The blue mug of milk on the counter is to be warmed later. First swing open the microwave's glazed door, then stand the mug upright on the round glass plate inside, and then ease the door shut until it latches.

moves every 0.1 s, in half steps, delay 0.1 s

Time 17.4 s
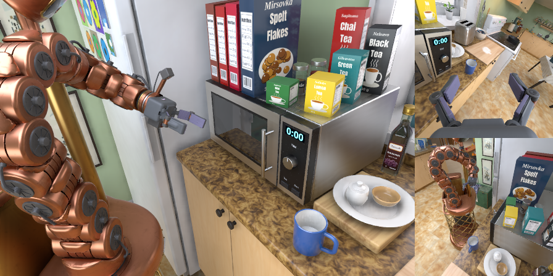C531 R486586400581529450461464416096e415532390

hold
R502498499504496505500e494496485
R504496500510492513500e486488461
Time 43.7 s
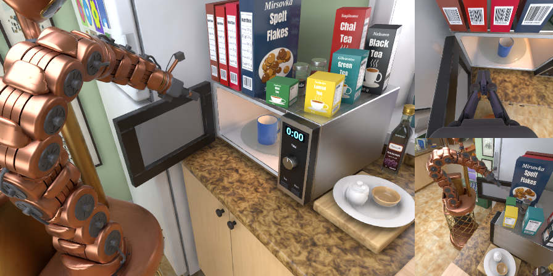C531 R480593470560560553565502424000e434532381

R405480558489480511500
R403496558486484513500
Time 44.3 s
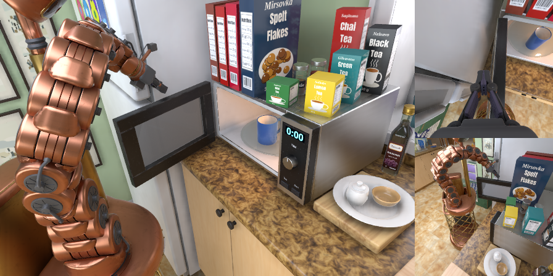C531 R452592484542573554579501438000e436531393

R493526490498496501500
R500512494
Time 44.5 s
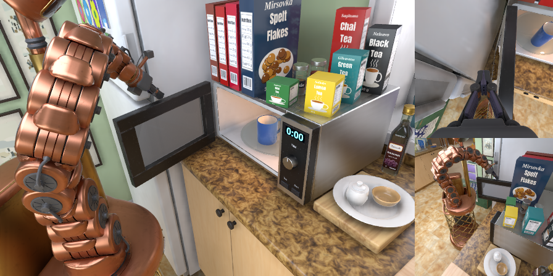C531 R449597484540574554580500440000e435532394

hold
R502500499
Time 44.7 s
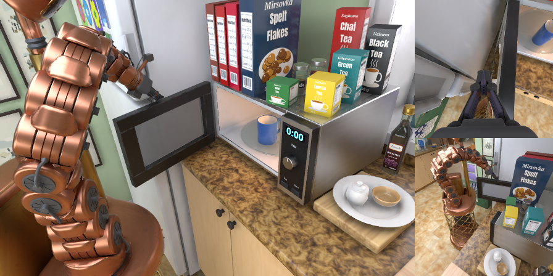C531 R449599483540574554581500441000e435533393

hold
R501500497
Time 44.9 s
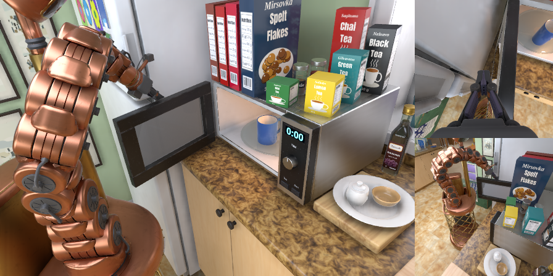C531 R449599483540574554581500441000e435533393

R509502490
R516504482500502500500
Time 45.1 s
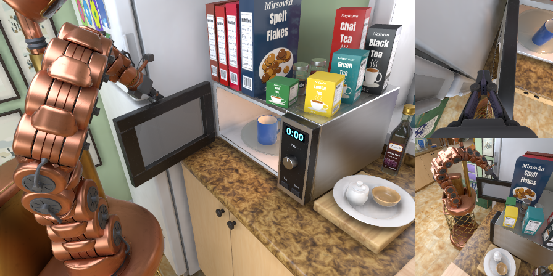C531 R449599483540574554581500441000e435533393

R519504473500504500500
R516502467
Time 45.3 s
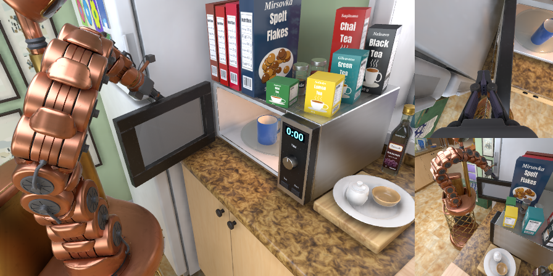C531 R451599481540574554580500440000e436533391

R519500457500504500500
R523500451500506500500
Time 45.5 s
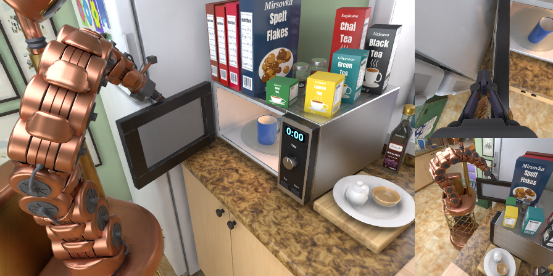C531 R453600478541574554580500439000e437533388

R530502444502508499500
R539502438502508499500e512512441
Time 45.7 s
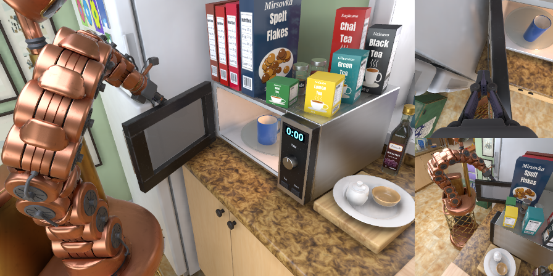C531 R455600473542574553578500438000e437534383

R550500433499510498500e515514437
R556500433499510498500e513516438
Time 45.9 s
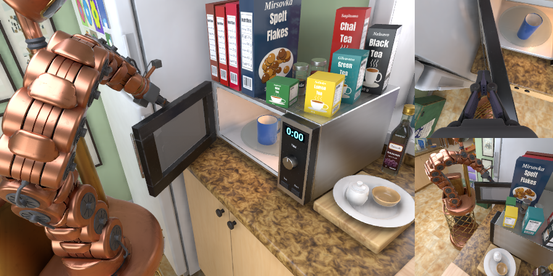C531 R459600466544573553576500436000e438535377

R562502437500512500500e510516441
R568502441500512500500e509516450
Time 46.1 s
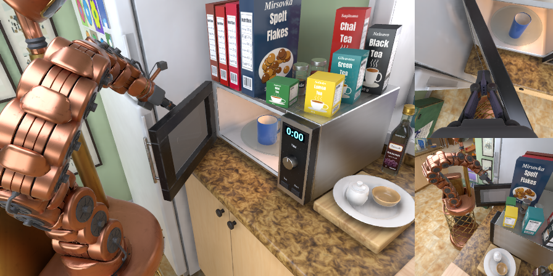C531 R465600459546572551574500433000e439536370

R573500447501512497500e510516457
R577500452501512497500
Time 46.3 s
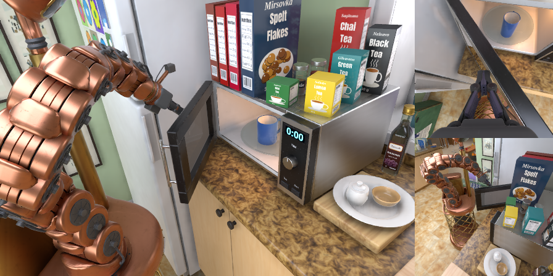C531 R472600453548572549571500430000e440538364

R579502460502512499500
R583502465502512499500
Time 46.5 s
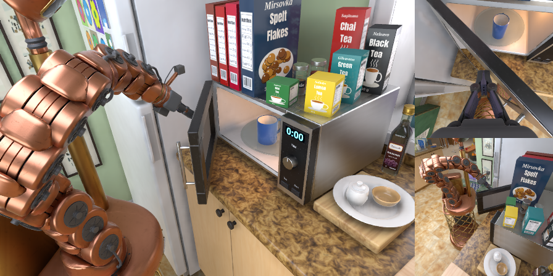C531 R480600448551572548568500427000e441540360

R585502471499512498500
R588502476499512498500
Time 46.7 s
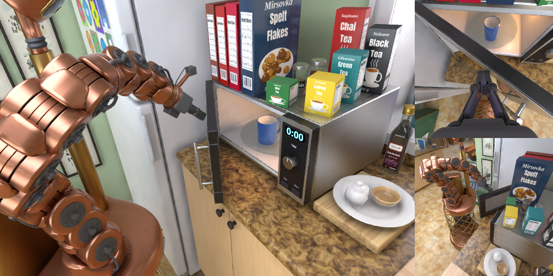C531 R489601444553571546565501424000e443541358

R586500483501512497500e533506510
R587500489501512497500e535504516
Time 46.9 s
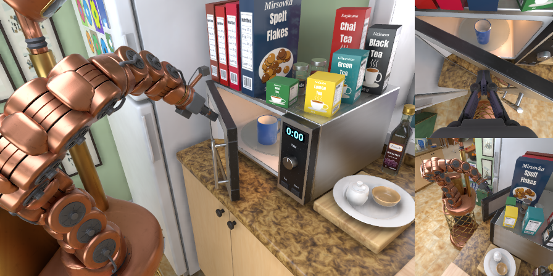C531 R499601442555571543562500421000e446542359

R583500495501512497500e537500526
R576500500501512497500e533498527
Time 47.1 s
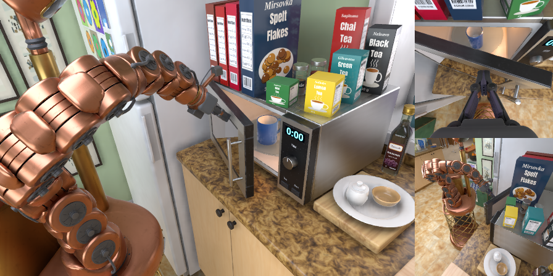C531 R508601440557571541558500419000e450543360

R565498505500510496500e528498530
R556498509500508496500
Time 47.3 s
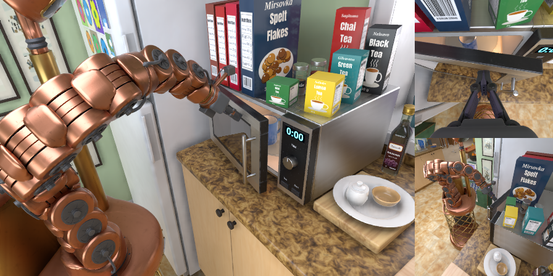C531 R516601440559571539555501416000e455543362

R541498509501506497500
R532498508501504497500
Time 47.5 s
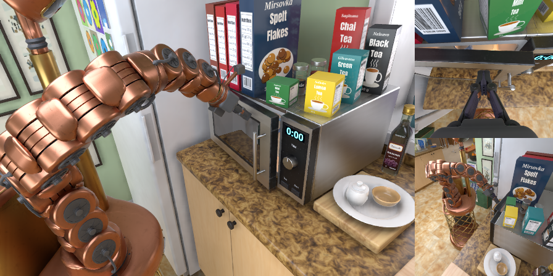C531 R523601440561570537552500415000e458543365

R525500507501504497500
R524500505
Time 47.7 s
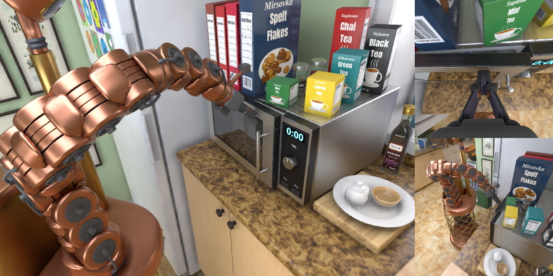C531 R526601441561570536551500414000e459543367

R525500507
R527500508
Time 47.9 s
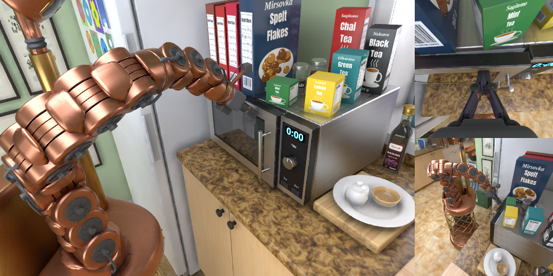C531 R527601442562570536550500414000e460543368

R525500507
hold
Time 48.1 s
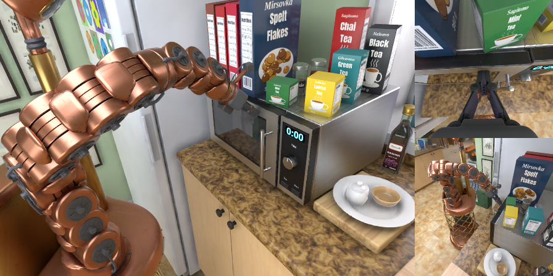C531 R529601443561570536551500414000e461543369

R513500501501504497500
hold
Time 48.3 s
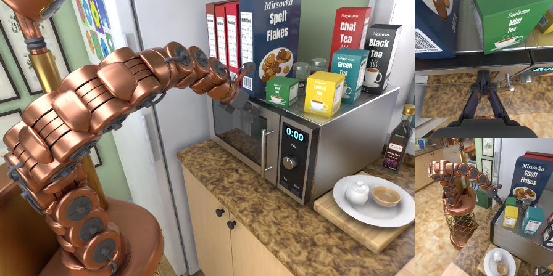C531 R529601443561570536551500414000e462543369

hold
R515500500
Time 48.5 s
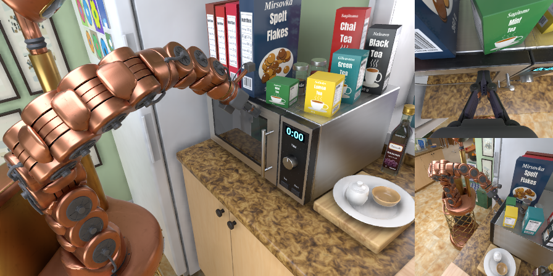C531 R529601443562570536550500414000e462543369

R506500493
R489498485
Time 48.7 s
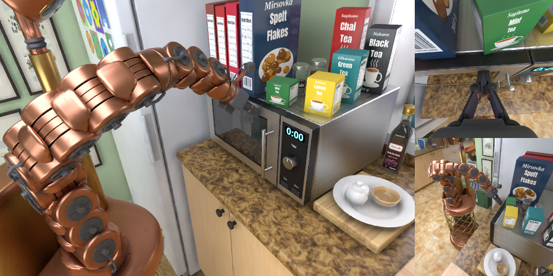C531 R529601443562570536550500414000e462543369

R459498474500502500540
R430494462500502500540e448494455
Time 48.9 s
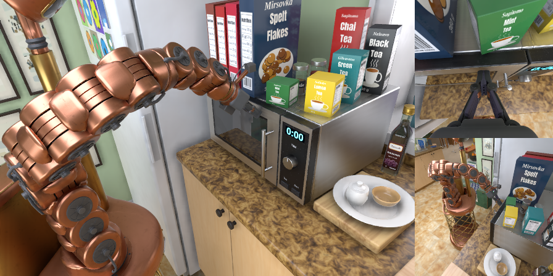C531 R529601441562569536550500413000e460542368

R417492453500502500540e439498443
R409492449498500501540
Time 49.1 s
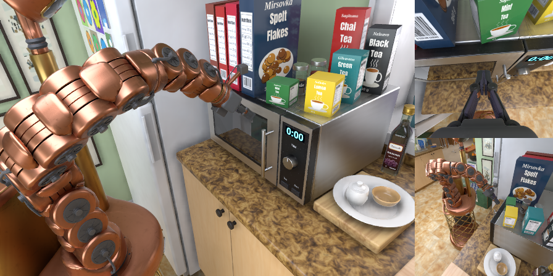C531 R522601437563569536549500413003e455542364

R420492455498498501540
R438492467499498503540
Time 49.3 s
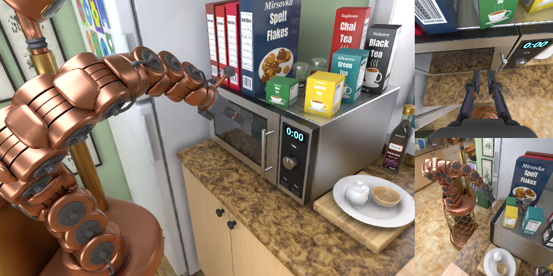C531 R512600432564569535549500413019e447541357

R461496480499500503540
R481498491499500503540
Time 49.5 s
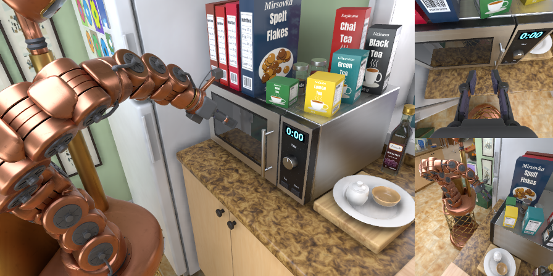C531 R506599428563569536549500413036e442542353

R493500499499500503540
R498502501501500502540
